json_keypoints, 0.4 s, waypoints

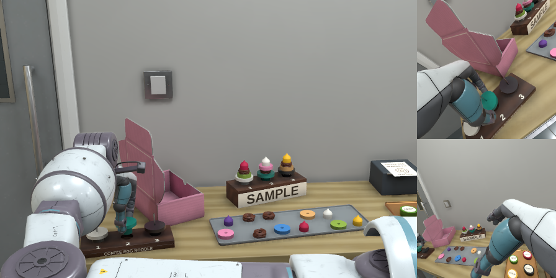R 634 -31 310, 7 78 -62, 94 15 29, 119, tips 21 -14 152, 30 130 154, 6 130 155. L 634 721 68, 0 0 -100, -100 1 0, 31, tips 21 -21 153, 22 -90 155, 9 -55 79. Base. Camera -534 402 660, 95 9 -31, 8 -100 -2
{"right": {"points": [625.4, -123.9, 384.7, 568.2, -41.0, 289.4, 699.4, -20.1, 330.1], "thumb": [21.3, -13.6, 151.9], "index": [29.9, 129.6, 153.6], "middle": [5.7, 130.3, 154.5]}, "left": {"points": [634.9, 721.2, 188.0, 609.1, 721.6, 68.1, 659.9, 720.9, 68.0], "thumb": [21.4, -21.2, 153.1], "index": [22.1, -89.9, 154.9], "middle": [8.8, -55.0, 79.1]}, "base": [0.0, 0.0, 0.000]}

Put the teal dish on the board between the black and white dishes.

{"right": {"points": [625.3, -123.7, 384.7, 568.0, -40.9, 289.4, 699.3, -20.0, 330.0], "thumb": [21.2, -13.5, 151.9], "index": [30.0, 129.5, 153.6]}, "left": {"points": [634.7, 721.8, 168.8, 616.7, 721.4, 48.9, 652.3, 721.2, 48.8], "thumb": [22.1, -28.3, 152.7], "index": [22.7, -82.8, 153.9], "middle": [8.8, -55.0, 79.0]}, "base": [0.8, 0.1, 0.000]}
